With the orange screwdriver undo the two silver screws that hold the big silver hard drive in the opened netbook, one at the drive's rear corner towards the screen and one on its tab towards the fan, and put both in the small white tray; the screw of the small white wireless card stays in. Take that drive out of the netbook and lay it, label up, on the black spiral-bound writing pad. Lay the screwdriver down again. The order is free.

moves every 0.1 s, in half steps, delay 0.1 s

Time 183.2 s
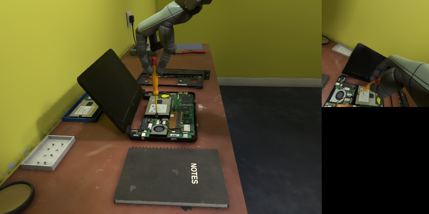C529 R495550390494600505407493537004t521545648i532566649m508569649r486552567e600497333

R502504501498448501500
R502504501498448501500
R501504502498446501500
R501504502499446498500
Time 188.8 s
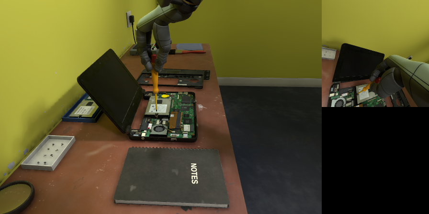C529 R494549390496600506434493575004t521545648i532566649m508569649r486552567e599497332

R496500499500554500500
R496502499499558498500
R496500499499558498500
R496500499499558498500
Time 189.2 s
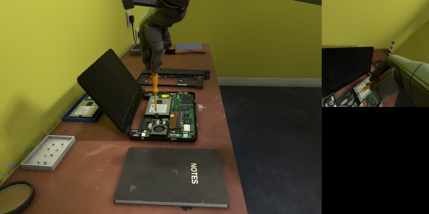C529 R494548390499600508471492596004t521545648i532566649m508569649r486552567e592496334

R496500501499558498500
R496500501499558498500
R498500501498558499500
R498500501498560499500
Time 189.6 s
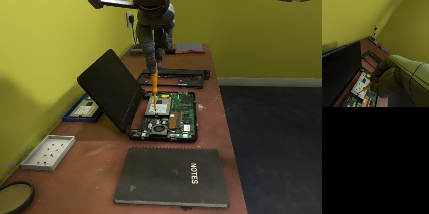C529 R493549390502600507515492599004t521545648i532566649m508569649r486552567e578493336

R496500501499560498500
R496498501499558498500
R498498501498558499500
R499500502498558499500
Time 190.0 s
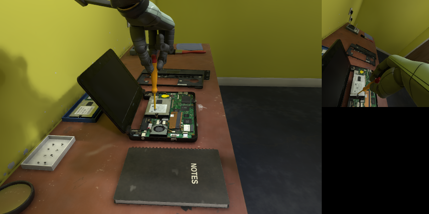C529 R493549390504600506557493582004t521545648i532566649m508569649r486552567e562486339

R499500504498558499500
R499498504498558499500
R499498502498558499500
R501498502498558501500
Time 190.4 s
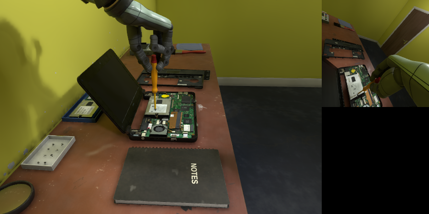C529 R493549391507600503587493549004t521545648i532566649m508569649r486552567e547476346

R501498502498554501500
R501500504498546501500
R501502502498534501500
R501502502498522501500
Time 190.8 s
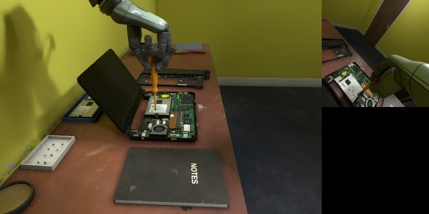C529 R493549391507600500599493513004t521545648i532566649m508569649r486552567e535464354

R500500500498512501500
R500500500
hold
hold
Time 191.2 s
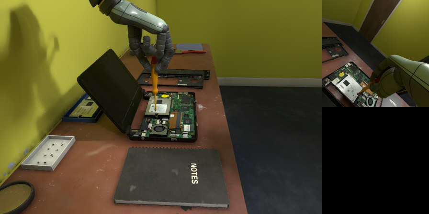C529 R493549391507600499600493506004t521545648i532566649m508569649r486552567e532459357

R503502497
R505504495
R503504495
hold
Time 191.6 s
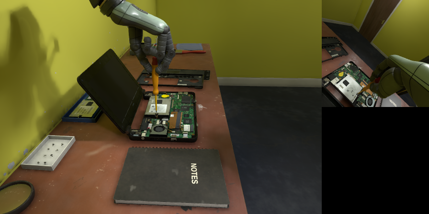C529 R493550390507600499600494506004t521545648i532566649m508569649r486552567e532460357

R502500499
hold
hold
hold
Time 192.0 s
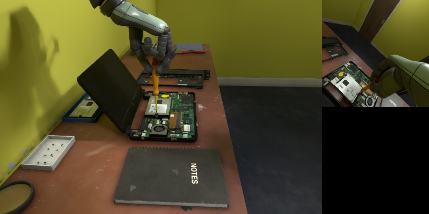C529 R493550390506600499600494506004t521545648i532566649m508569649r486552567e533460357

hold
hold
R500498500
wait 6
R502502499
hold
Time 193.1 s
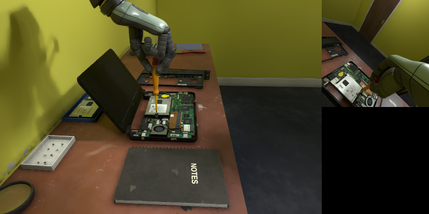C529 R493550390507600499600494506004t521545648i532566649m508569649r486552567e533461357

R500500500
hold
hold
hold
R502504499
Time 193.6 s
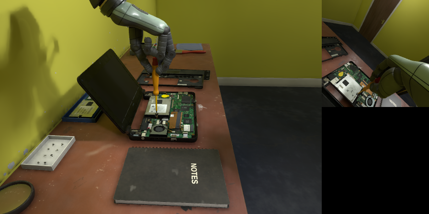C529 R493550390507600499600494506004t521545648i532566649m508569649r486552567e533460357

R502506499
R500504500
hold
hold
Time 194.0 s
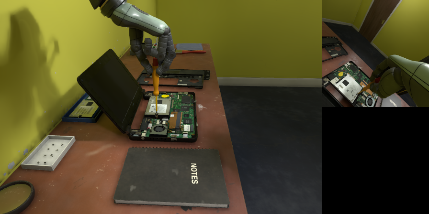C529 R494550390507600499600494506004t521545648i532566649m508569649r486552567e532460357

R500504500500490500500
R500504500500476500500
R501506498500462500500
R503506497500452500500
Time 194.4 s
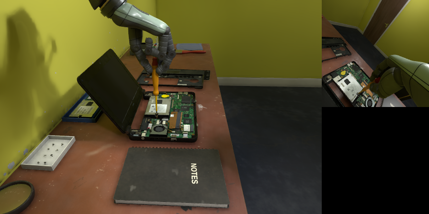C529 R493550390507600500598493518004t521545648i532566649m508569649r486552567e534463355

R503504497500448500500
R503504497502446499500
R502504499502444499500
R502504499500446500500
